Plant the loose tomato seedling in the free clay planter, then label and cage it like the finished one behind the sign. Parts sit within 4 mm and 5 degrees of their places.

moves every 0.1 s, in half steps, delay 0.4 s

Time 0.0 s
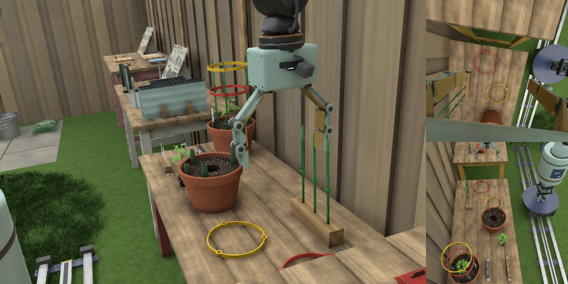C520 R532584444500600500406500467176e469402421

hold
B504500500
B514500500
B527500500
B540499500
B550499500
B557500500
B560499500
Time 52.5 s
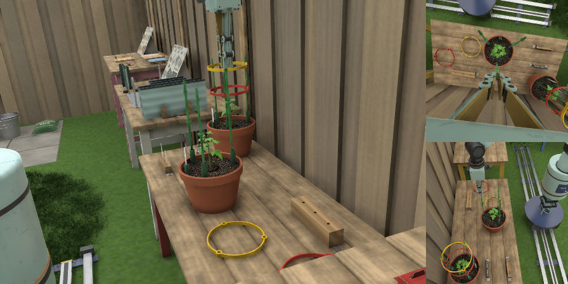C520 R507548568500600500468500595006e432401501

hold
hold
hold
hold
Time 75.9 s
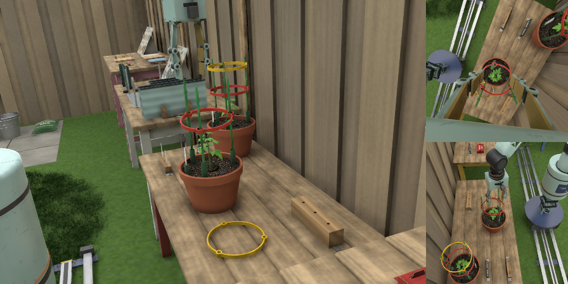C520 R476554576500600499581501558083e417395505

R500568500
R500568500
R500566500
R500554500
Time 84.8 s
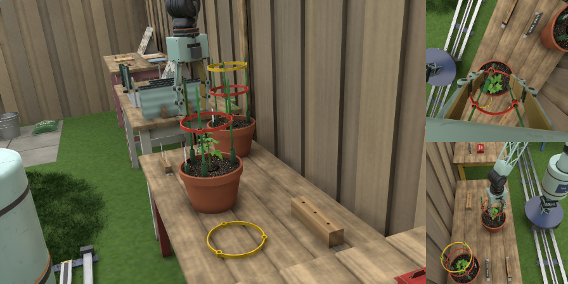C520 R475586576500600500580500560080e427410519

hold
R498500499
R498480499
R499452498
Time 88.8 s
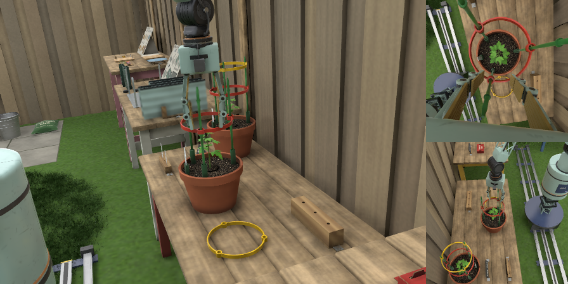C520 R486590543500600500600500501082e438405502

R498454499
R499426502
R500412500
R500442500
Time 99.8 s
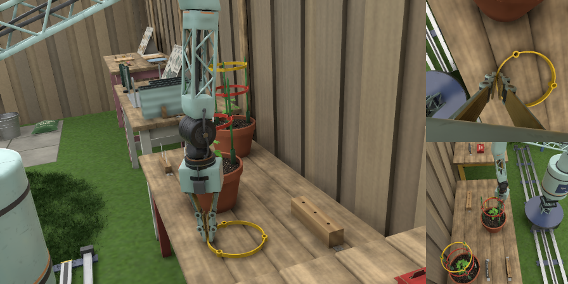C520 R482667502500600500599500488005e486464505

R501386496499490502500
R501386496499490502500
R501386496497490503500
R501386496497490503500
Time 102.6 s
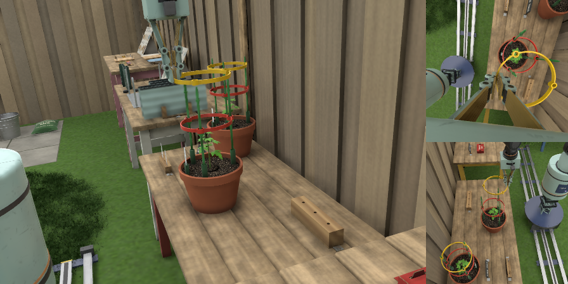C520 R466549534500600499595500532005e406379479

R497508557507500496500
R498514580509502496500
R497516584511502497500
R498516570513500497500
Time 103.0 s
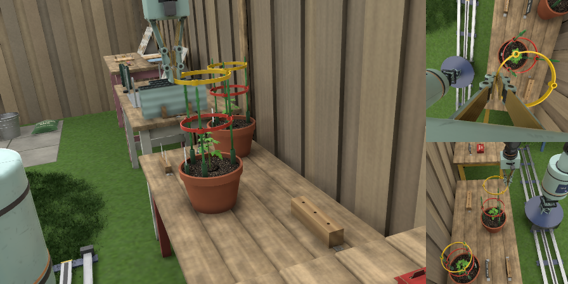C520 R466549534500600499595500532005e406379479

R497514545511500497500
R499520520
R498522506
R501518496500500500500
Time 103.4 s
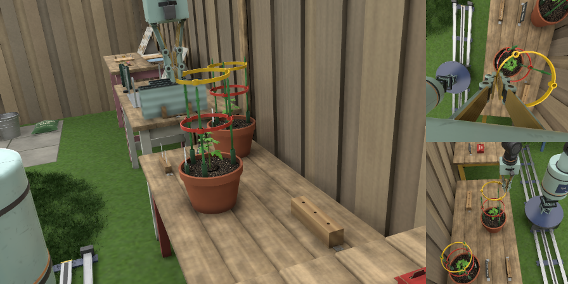C520 R466551549502600504595497531005e407382486

R500510492498500501500
R499514496491500504500
R498520499484500504500
R499518504487500503500
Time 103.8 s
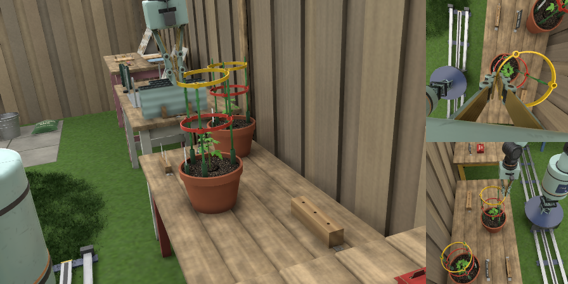C520 R465555555504600508595494531006e408384490

hold
hold
hold
R501506498499502510500
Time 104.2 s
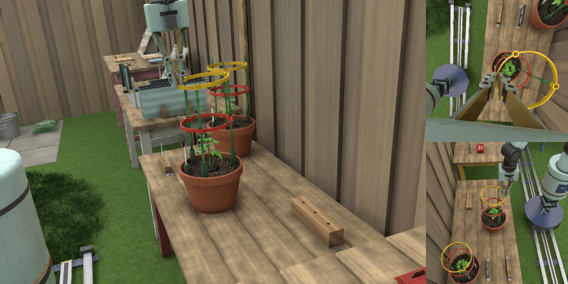C520 R465558554502600503595497531006e410386493

R501512498499502520500
R502524499499500518500
R500528500
R500520500
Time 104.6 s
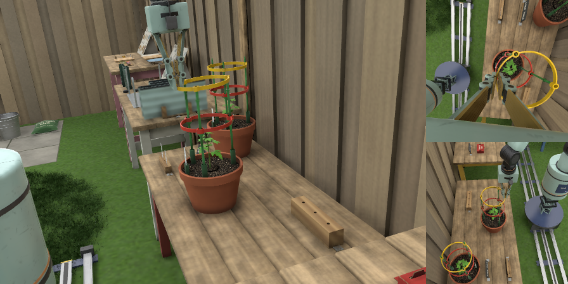C520 R465559555502600500595498531005e410387495

R500508500
hold
hold
hold
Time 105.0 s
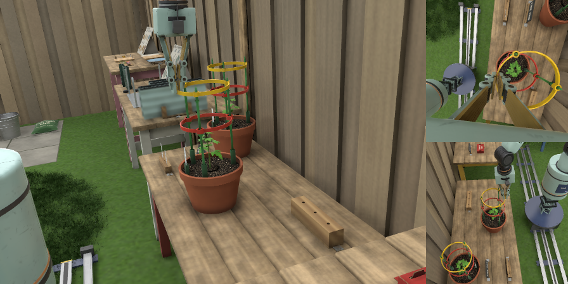C520 R465563554493600499595507531006e417391497

R500502500499500502513
hold
hold
hold
hold
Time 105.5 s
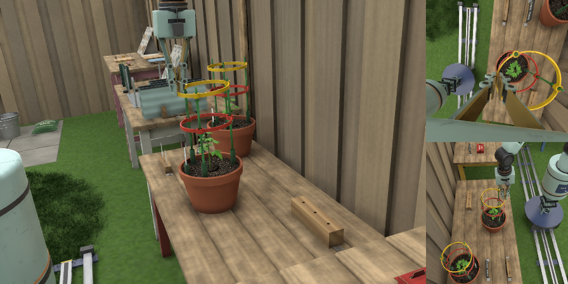C520 R465563554493600499595506531006e417391498

hold
R502488501
R504468501500498500500
R512456503501490498500
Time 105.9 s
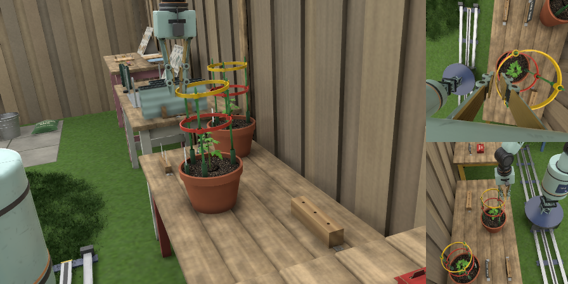C520 R465564554493600499595507531019e417391498

R523460508501476498500
R532472513501466498500
R536478514500464500500
R540482515501464498500
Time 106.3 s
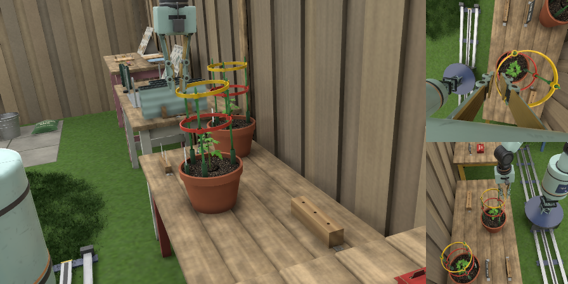C520 R466559554493600499594507532019e416390497

R542488515501464498500
R542494515501464496500
R544500514501462496500
R544500514501462496500
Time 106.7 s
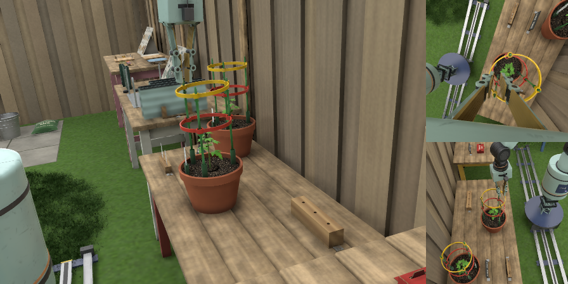C520 R472553557494600498584506554019e416389495

R543500516501464496500
R543500516503464497503
R543502516503464497500
R544500514503464497500
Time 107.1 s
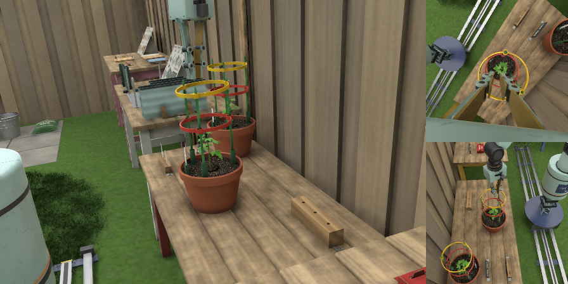C520 R482552560496600497566505575019e420392497

R542500515503464497500
R543500516502464499500
R543500516503464497500
R543502516503464497500
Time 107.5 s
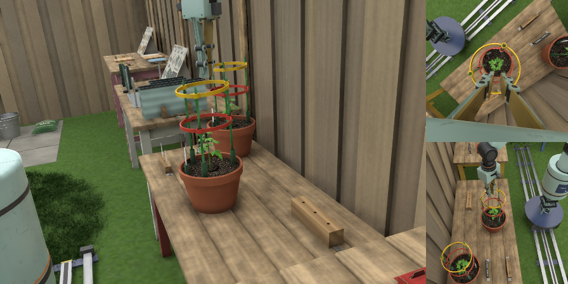C520 R491552563498600498544503590021e424396499

R540506515503466497500
R534518513502474499500
R517532507502486499500
R508540502
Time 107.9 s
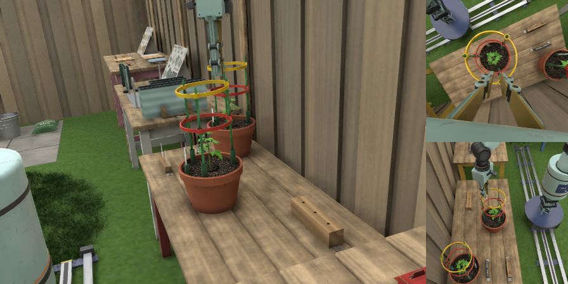C520 R500552566499600499518501598022e429399501

R502538501
R500532500
R498536499
R498536499
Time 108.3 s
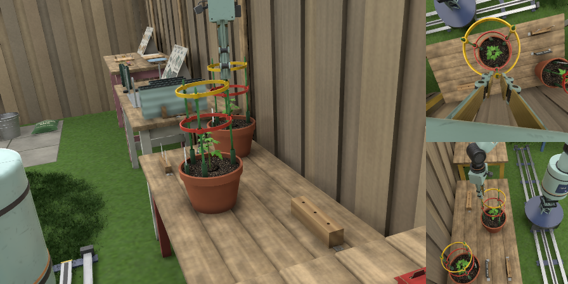C520 R506557568499600500502500600022e434404504

R498526499
hold
hold
hold
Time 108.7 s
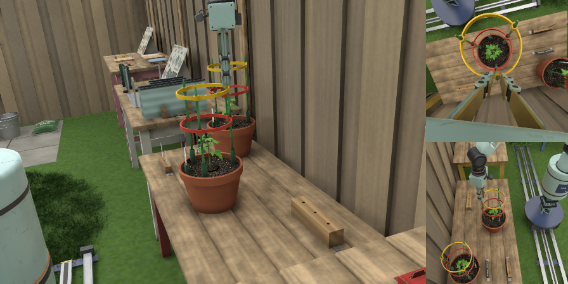C520 R506562568500600500502500600022e436406505

R498500499
R498480499
R498450499
R497428497500500500520
R479422492
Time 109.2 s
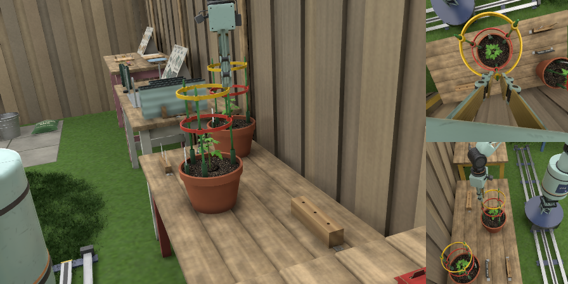C520 R506562568500600500502500600022e436406506

R456426486500500500531
R429438477
R413454469498500501521
R403472466
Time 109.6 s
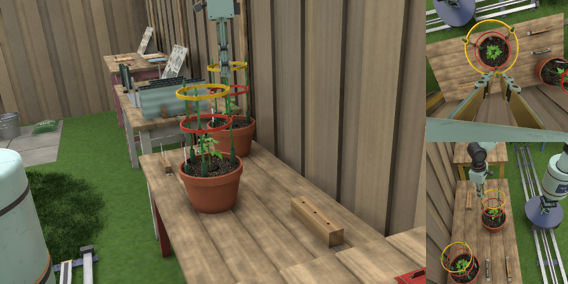C520 R505552568500600500502500600023e433402503

R398482465497500503509
R396488464
R401490466499500504510
R414494471
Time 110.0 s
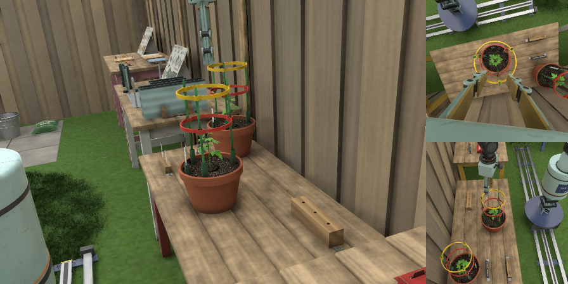C520 R490540563501600501502499600062e420391495

R432496476
R462500488
hold
hold
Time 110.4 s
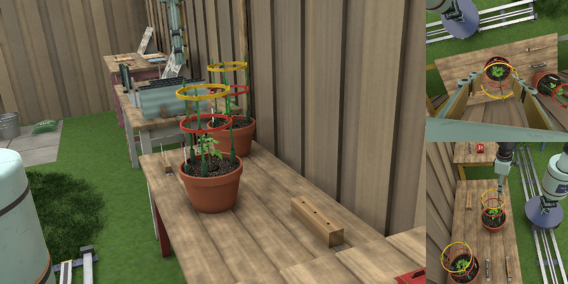C520 R469537556502600501502499600080e406382487

hold
R500500500
hold
hold
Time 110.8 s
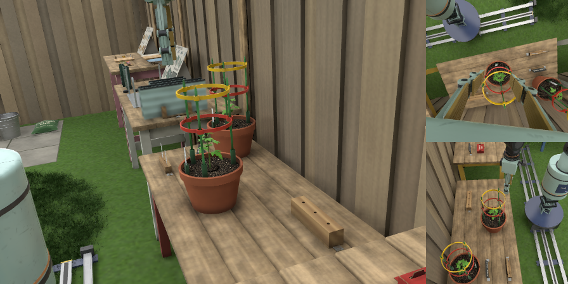C520 R462537554501600501502499600080e400378484

hold
hold
hold
hold
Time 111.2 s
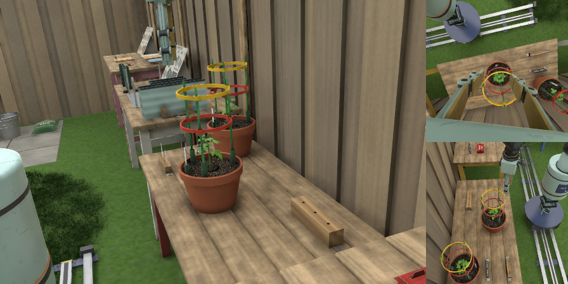C520 R462537554500600500502500600080e401379484

hold
hold
hold
hold
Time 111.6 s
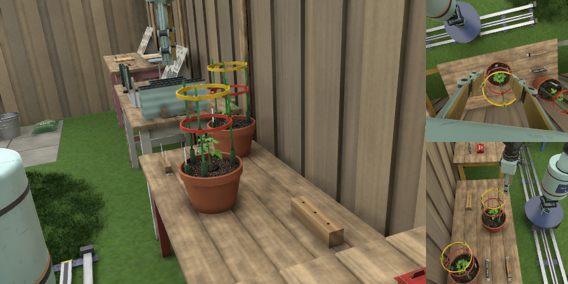C520 R462537554500600500502500600080e401379484

hold
hold
hold
hold
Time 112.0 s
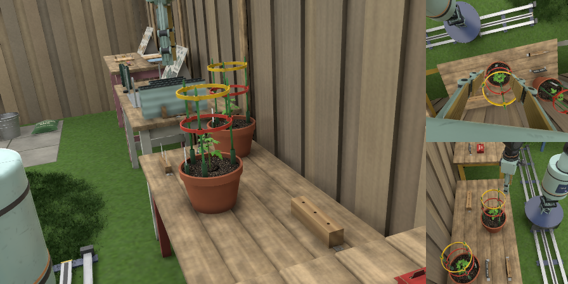C520 R462537554500600500502500600080e401379484

done
